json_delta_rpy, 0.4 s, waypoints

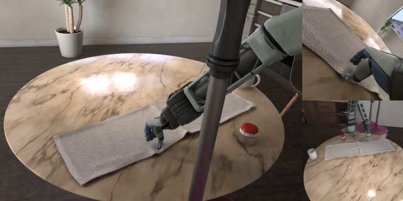R 301 446 781, 0 0 -100, 38 92 0, 37, tips 13 15 105, 18 64 105, 3 64 105, -11 65 103, -24 66 91. Camera -310 122 1337, 75 43 -50, 52 -85 5

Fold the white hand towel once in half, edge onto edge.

{"arm": {"position": {"x": 45.5, "y": -8.6, "z": 27.9}, "grip": 0.64, "thumb": {"thumb_x": 0.0, "thumb_y": -7.6, "thumb_z": 0.0}, "index": {"index_x": 0.0, "index_y": 7.6, "index_z": 0.0}, "middle": {"middle_x": 0.0, "middle_y": 7.8, "middle_z": 0.0}, "ring": {"ring_x": 0.0, "ring_y": 7.7, "ring_z": 0.0}, "little": {"little_x": 1.0, "little_y": 6.7, "little_z": 0.0}}}
